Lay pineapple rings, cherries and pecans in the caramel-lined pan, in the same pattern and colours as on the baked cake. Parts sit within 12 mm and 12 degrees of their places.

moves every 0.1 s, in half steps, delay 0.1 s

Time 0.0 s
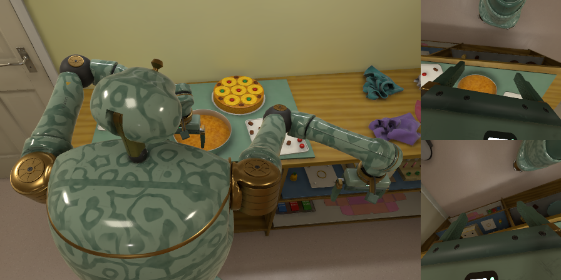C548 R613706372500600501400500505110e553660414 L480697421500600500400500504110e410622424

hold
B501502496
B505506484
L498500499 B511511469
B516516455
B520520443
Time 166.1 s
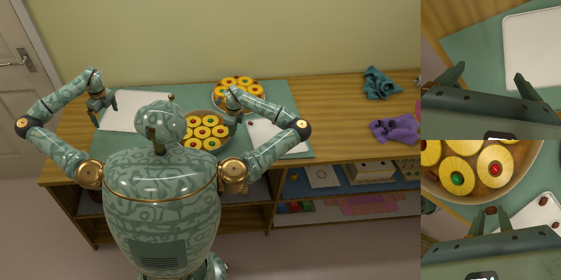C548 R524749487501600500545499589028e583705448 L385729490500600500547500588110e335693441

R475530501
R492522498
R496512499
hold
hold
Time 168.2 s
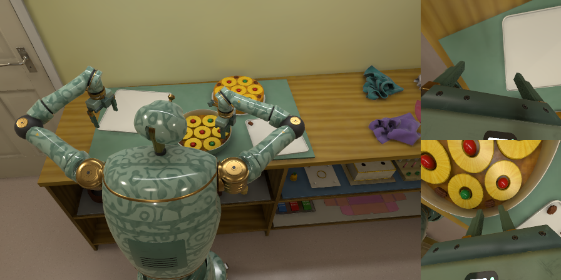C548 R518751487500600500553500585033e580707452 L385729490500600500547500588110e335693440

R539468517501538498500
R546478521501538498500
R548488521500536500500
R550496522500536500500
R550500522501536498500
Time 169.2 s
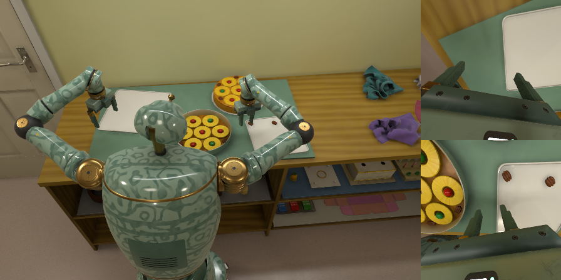C548 R544745499500600500595500530040e586705443 L385729490500600500547500588110e335693440

R550506522502536499500
R549506524502536499500
R549504524500536500500
R550504522500536500500
R550504522501536498500
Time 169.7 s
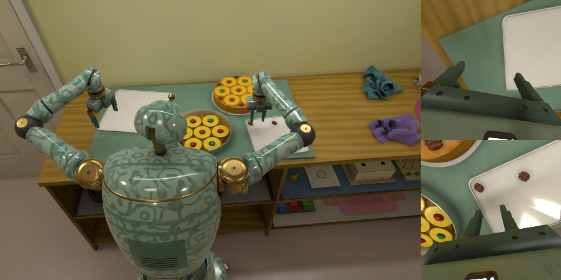C548 R558747505499600499600501496040e587707442 L385729490500600500547500588110e335693440

R550504522501538498500
R550506522501538498500
R550508522502536499500
R549510524502536499500
R548514521501536498500
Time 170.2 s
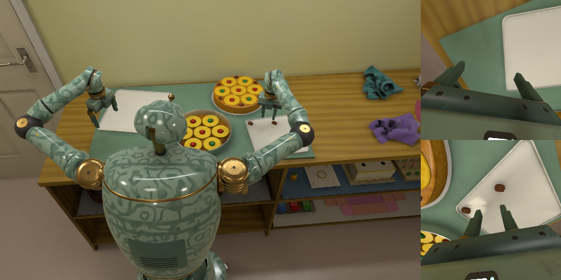C548 R572749511499600500592500461040e587708442 L385729490500600500547500588110e335693440

R542518520501534498500
R528524512501526498500
R515528506501518498500
R506520502
R502510501
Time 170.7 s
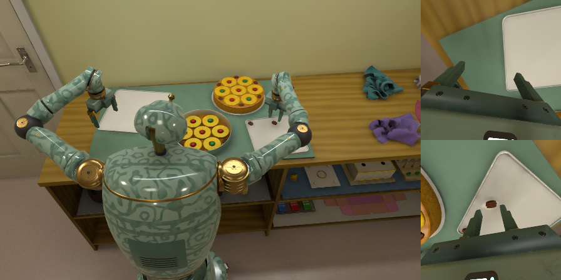C548 R580756515500600499580499440040e586711445 L385729490500600500547500588110e335693440

R501502498502500501500
R501500498
hold
R500500500
hold
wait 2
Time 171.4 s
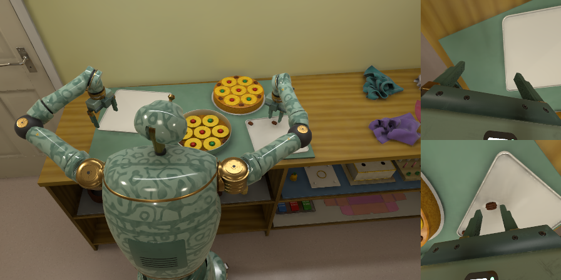C548 R580757515500600500580500440040e586711444 L385729490500600500547500588110e335693440

R501512498500500500497
R501524498500500500496
R501526498
R499522498500502500500
R499512498
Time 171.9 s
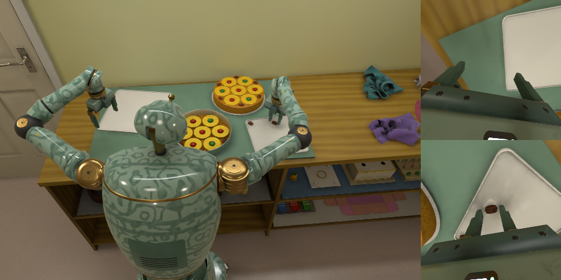C548 R581761515500600500580500439036e586713444 L385729490500600500547500588110e335693440

hold
hold
R501498498500500500497
R501498498500500500496
hold
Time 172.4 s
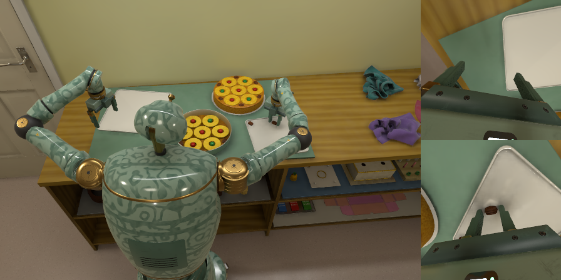C548 R581762515500600500579500439032e586714444 L385729490500600500547500588110e335693440

R500500500500500500497
hold
R500498500500500500497
hold
hold
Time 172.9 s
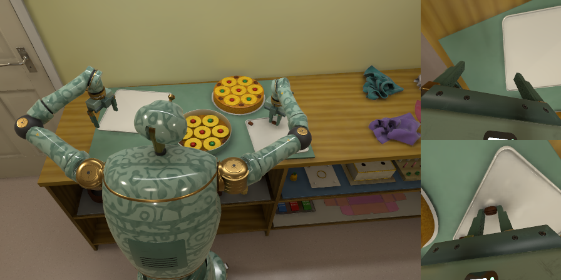C548 R581762515500600500579500439028e586714444 L385729490500600500547500588110e335693440

R499496498
R499478498
R494456498
R467442499500506500500
R436442499501512498500
R413458499501514498500
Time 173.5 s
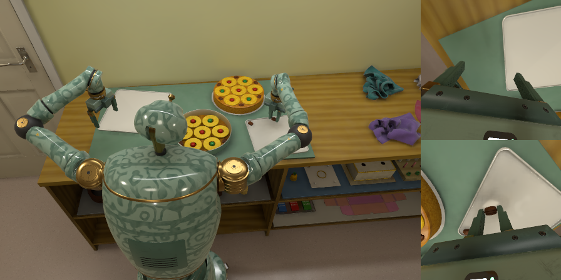C548 R577754515500600500578500437028e586711445 L385729490500600500547500588110e335693440

R401476498500514500500
R397488497500514500500
R395492498500514500500
R393494498500514500500
R393496498499514502500
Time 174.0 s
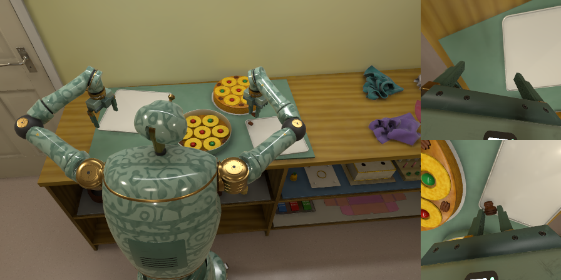C548 R551748515501600500569500427028e580709452 L385729490500600500547500588110e335693441

R393496498499514502500
R395500498500514500500
R401512498500514500500
R412524497502512501500
R447532498501508502500
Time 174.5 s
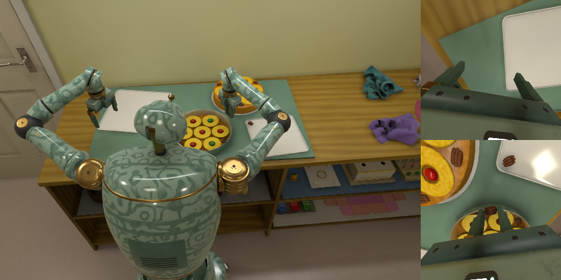C548 R522748515501600499558499419028e568711463 L385729490500600500547500588110e335693441

R480534499499504502500
R496524499
R498510499
hold
R501500498
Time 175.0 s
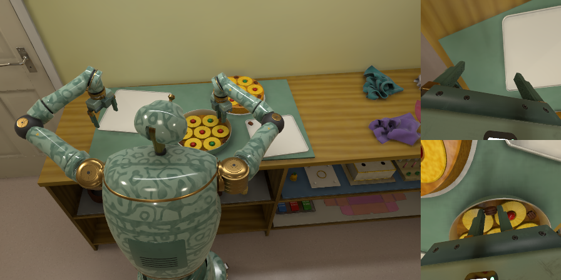C548 R514755515500600500555500416028e564716466 L385729490500600500547500588110e335693441

hold
hold
hold
R504508501
R507518504500502500500
R507518504
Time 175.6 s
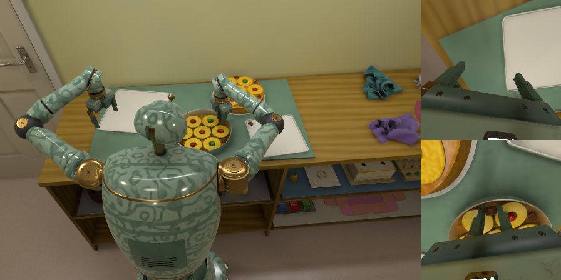C548 R515757515500600500555500416028e564717466 L385729490500600500547500588110e335693440

R504514501502500501505
R501508498
hold
hold
R500494500
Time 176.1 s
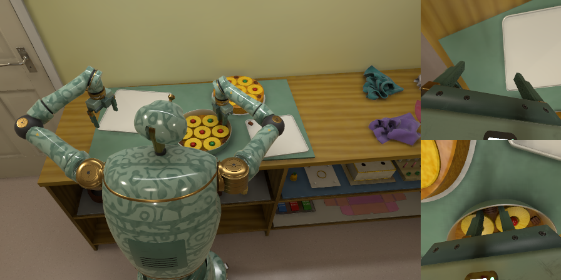C548 R516760516500600500555500416033e565719465 L385729490500600500547500588110e335693440

R500478500
R502458499500500500507
R515438498500498500500
R534428499500494500500
R563450498498492499500
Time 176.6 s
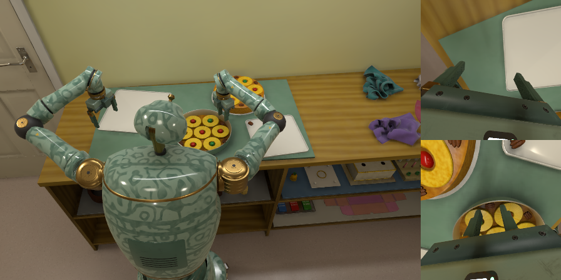C548 R518749516500600500556501417040e565714465 L385729490500600500547500588110e335693440

R587478499498492499500
R598504500500492500500
R596518499500492500500
R590530498500494500500
R580536497500494500500
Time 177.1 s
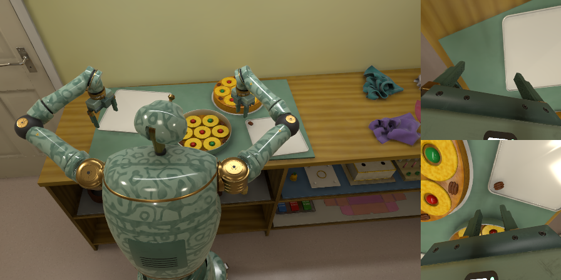C548 R541748516500600500562500421040e576709456 L385729490500600500547500588110e335693440

R551536497
R521532498501498498500
R504520499
R500510500
R500502500
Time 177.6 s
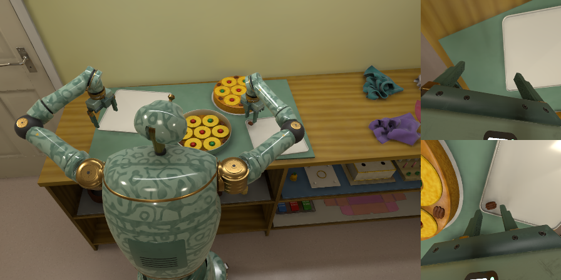C548 R551756515500600500564500423040e581713451 L385729490500600500547500588110e335693440

R501500498
hold
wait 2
R499512498499492502497
R499524496499486502500
R501526496500488500497
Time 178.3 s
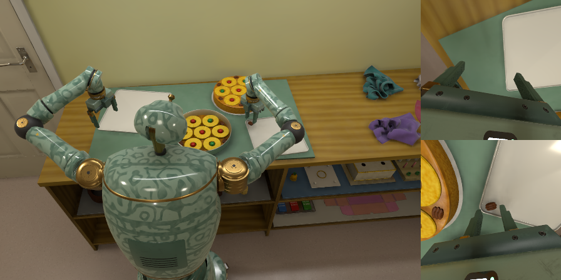C548 R551757515500600500566500425037e581714451 L385729490500600500547500588110e335693440

R501522498500492500500
R498512499
hold
hold
R501502498500500500497
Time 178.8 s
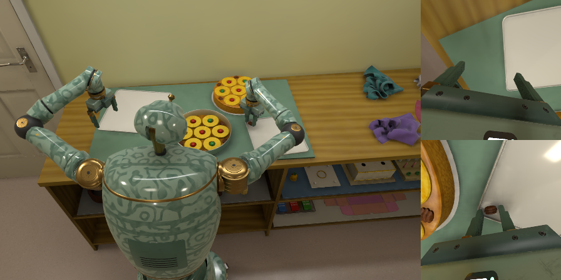C548 R551762515500600500570500429034e581716450 L385729490500600500547500588110e335693440

hold
R501500498500500500497
hold
R501502498500500500497
hold
R501498498
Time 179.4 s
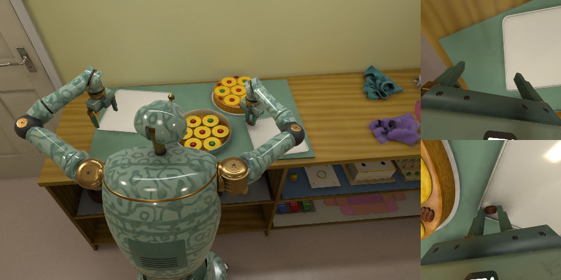C548 R551762515500600501571501429028e581716450 L385729490500600500547500588110e335693440

R501480498498500499496
R494458500500498500509
R469446506500486500500
R444446509500472500500
R422462514500466500500
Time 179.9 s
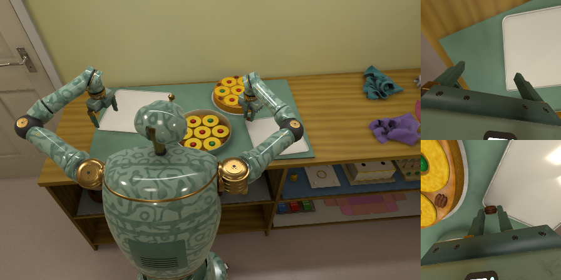C548 R546753516500600500576500435028e580712452 L385729489500600500547500588110e335693441

R410480517500466500500
R406492518500464500500
R404496517499464502500
R404498517499464502500
R404500517500464500500
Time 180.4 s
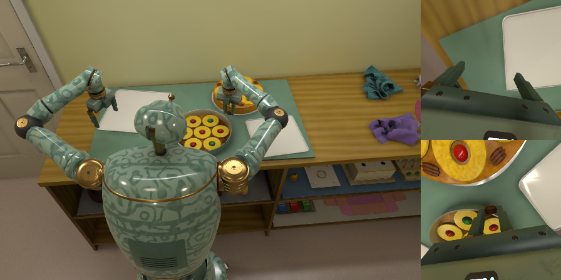C548 R521749521500600499593500463028e566708464 L385729490500600500547500588110e335693441

R404500519502464501500
R406502518501464502500
R408508516499464502500
R417516515502468501500
R445522510502478501500
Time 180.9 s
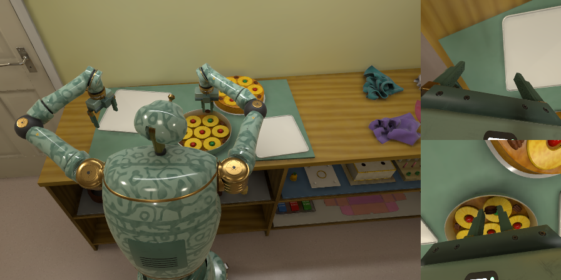C548 R495751526500600499600500497028e546706474 L385729490500600500547500588110e335693441

R474526503501488502500
R492520500499494502500
R498510499500498500500
hold
R500500500
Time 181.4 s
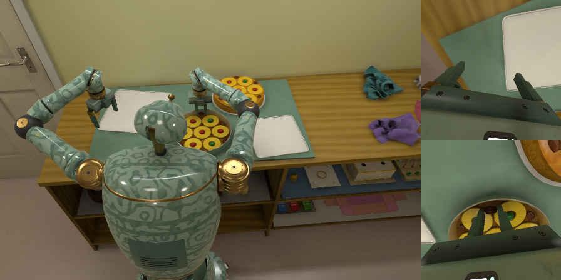C548 R490756527500600500600500506028e540709476 L385729490500600500547500588110e335693441

hold
hold
hold
R499508502
R498518506
R497518503e496520501
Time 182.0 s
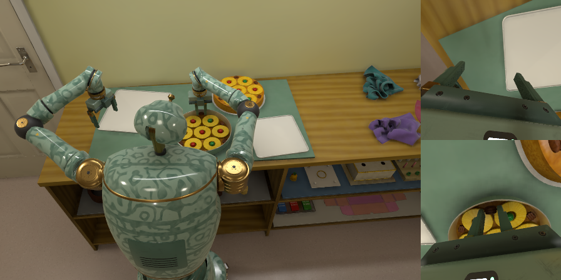C548 R490757528500600500600500505028e539709476 L385729490500600500547500588110e335693440

R499514502502500501510
R500508500502500501505
hold
hold
R501496498
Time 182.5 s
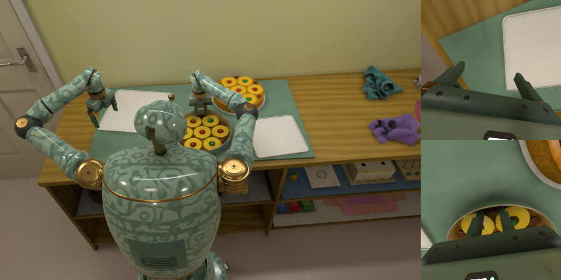C548 R489760528500600500600500505033e539712476 L385729490500600500547500588110e335693440

R501480498
R500456500500500500540
R502430501500500500540
R511414499500500500540
R530412496500500500537
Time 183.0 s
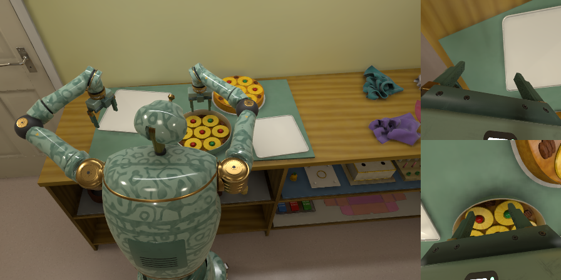C548 R490749528500600500600500506073e538707476 L385729490500600500547500588110e335693440

R553422496
R576444494
R594468490498502499500
R600482490
R600488490
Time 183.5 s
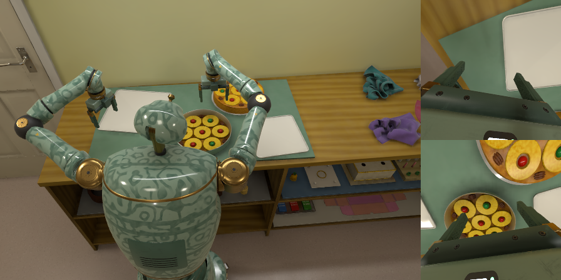C548 R508733527499600500600501505110e549695471 L385729490500600500547500588110e335693440

R600490490
R600488490
R602488491
R600488490
R596490489
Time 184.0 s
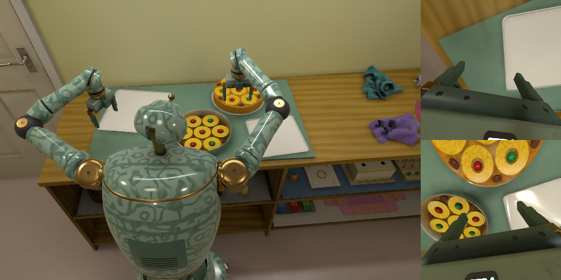C548 R536731524499600500600501505110e565693462 L385729490500600500547500588110e335693440

R589490491
R572492493
R551492495
R526496497
hold
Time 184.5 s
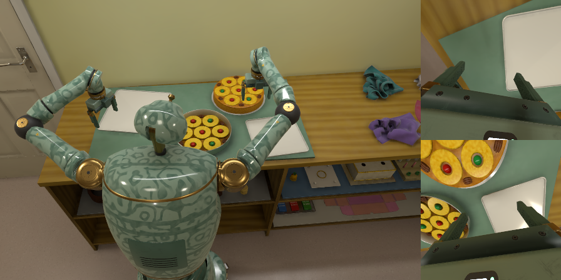C548 R556729522499600500600501505110e573692455 L385729490500600500547500588110e335693440

hold
hold
hold
hold
hold
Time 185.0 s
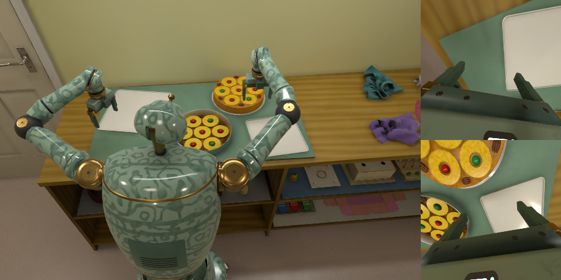C548 R556729522500600500600500505110e573692455 L385729490500600500547500588110e335693440

hold
hold
hold
hold
hold
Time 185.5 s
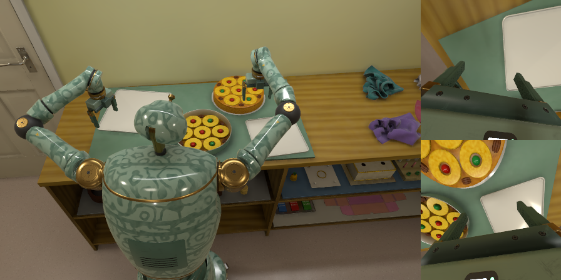C548 R556729522500600500600500505110e573692455 L385729490500600500547500588110e335693440

done
